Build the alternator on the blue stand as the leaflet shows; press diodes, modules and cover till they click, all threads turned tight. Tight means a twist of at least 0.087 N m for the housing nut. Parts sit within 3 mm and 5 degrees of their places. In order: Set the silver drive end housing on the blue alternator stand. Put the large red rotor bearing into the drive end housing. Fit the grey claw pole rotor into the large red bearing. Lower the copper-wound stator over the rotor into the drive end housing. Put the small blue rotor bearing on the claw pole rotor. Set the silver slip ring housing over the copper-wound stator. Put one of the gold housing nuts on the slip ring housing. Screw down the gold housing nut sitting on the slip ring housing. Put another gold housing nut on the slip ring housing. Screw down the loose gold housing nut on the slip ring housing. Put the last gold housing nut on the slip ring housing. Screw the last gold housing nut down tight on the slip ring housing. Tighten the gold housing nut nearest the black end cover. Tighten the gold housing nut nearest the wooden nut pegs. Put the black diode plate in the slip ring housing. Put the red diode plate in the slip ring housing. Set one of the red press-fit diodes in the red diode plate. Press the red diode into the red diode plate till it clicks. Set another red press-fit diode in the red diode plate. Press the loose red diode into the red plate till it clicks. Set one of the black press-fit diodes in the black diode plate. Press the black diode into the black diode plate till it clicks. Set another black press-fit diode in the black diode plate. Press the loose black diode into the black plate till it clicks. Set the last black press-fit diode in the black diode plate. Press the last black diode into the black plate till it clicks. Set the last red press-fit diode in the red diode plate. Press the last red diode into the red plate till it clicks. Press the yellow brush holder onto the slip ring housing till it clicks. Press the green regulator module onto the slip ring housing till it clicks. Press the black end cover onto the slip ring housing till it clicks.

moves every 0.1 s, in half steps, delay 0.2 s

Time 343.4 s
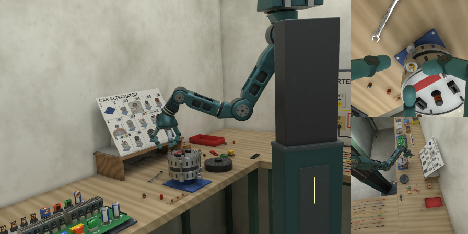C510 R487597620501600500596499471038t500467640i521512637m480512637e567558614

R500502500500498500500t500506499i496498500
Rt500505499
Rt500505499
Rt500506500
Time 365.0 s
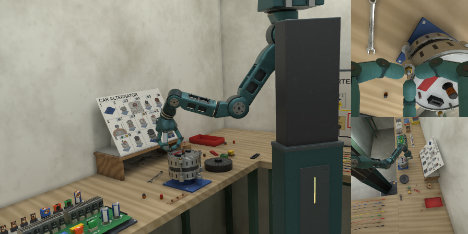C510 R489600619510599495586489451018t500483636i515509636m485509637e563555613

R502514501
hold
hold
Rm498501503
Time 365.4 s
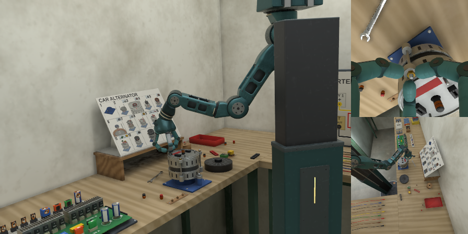C510 R488602619511599497595489472017t500483636i515509636m486508634e564555614

Rm497502503
R502508501t500504500i497498500m501500503
Rt500505500i496498500m502499502
Rt500505500i496498500
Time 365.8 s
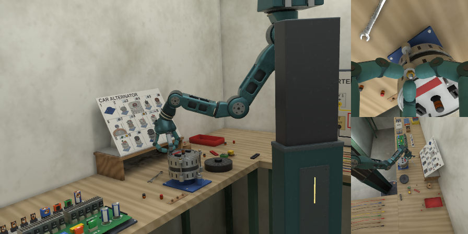C510 R488602620511599496595489472017t500483636i515509636m486508634e564555614

R502510501501500498500t500504500i496498500m502499502
Rt500499500i496498500m502499502
R504508501i501500500m502499502
Rt500502499i499499499m499500501
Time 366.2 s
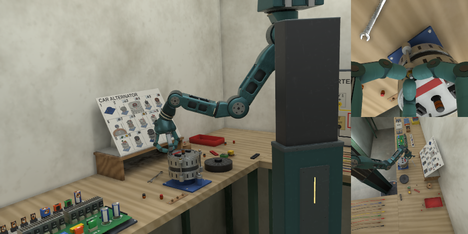C510 R488602619511599497595488472009t500487637i512507637m490506635e563555614

Rt500505498i495497497m502499499
Ri495497497
Rt500505497m502499499
R504508501499508498500i494497496m503498498
R504508501499524498500t500506496m504498498
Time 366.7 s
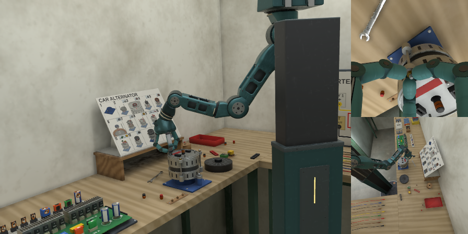C510 R488602619511599497595488472009t500487637i511506636m491505635e563555614

R504508501499538498500i493496496m505497497
R504508501501546498500
R504506499501548498500t500507495i492495495m507496496
R504506499502548499500t500508495i491495494m508496495
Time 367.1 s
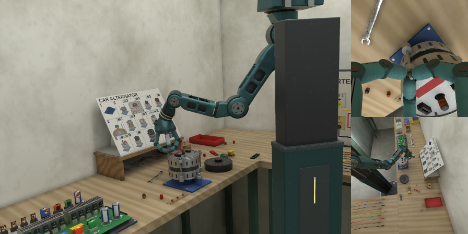C510 R488602620510599494589488455009t500486637i511507636m490506635e562554614

R504506499500548500500i490495494m509495494
R503506497499548498500t500508494i489494493m510495493
R503506497501546498500t500509494m510494492
R503506497501546498500t500509493i489494492m511494491
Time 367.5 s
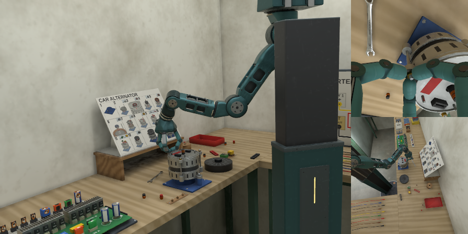C510 R488602620507599491568488428009t500487637i511506636m490506636e561553612

R503508495500548500500
R501508496500548500500t500510493i488494492m513492489
R501508496500542500500
R500508494502526499500t500510493i488494492m514492488
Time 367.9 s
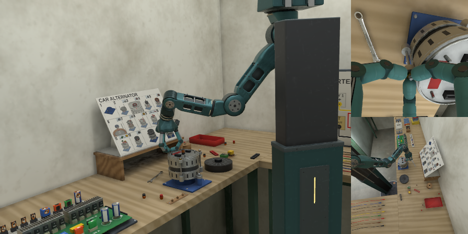C510 R489602620505599489541488410008t500487636i510506635m489506636e558551612

Rt500511492i487494491m515491487
Ri486494491m516491486
Rt500512491i486494490m516491485
R500506494t500508494i490496494m511493491
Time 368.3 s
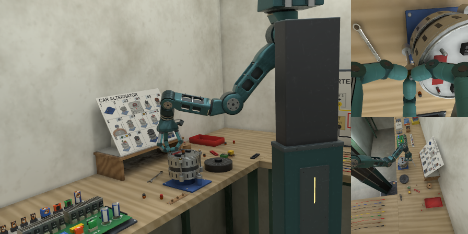C510 R489602620503599489528488405008t500488636i510506635m489506636e557550611

R500500494t500502499i498499499m503498498
R500494494500492500500t500499500i501500500m499500500
R500490494500454500500t500498500i502501500m499501500
R498488494503420503500t500497500m498501500
R495494504511406511500t500496500i504502500m496502500
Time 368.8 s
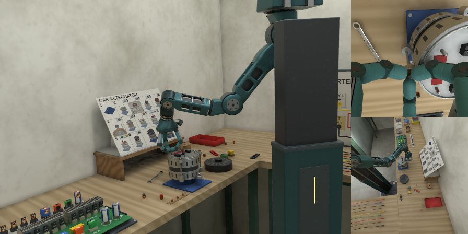C510 R488601619506599489542487410009t500487637i511506635m489506636e558551611

R492500508515406519500i503502501
R494504508510416514500m498501501
R497508503504432505500t500499500m499501501
R498514501501464502500
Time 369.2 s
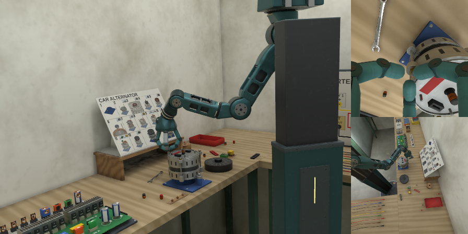C510 R487601620500600499590500456016t500483637i514508636m486508636e567557613

R500514500500490500500
hold
hold
hold
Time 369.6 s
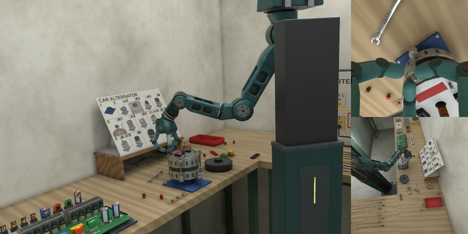C510 R486602620500600500596500472017t500483637i514508636m486508635e568558614

R502506499t500504500i497498500m502499501
Rt500505500i496498500m503498501
Rt500505500
Rt500505500i501500500m499501501
Rt500505500
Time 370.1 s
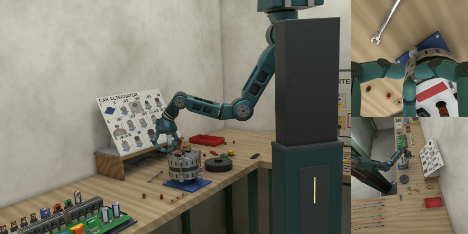C510 R486602620499600499596500471012t500487637i513508637m488507636e568558614

Rt500505500
Rt500505500
Rt500500499i498499499m501500500
Rt500507494i489493492m510494493
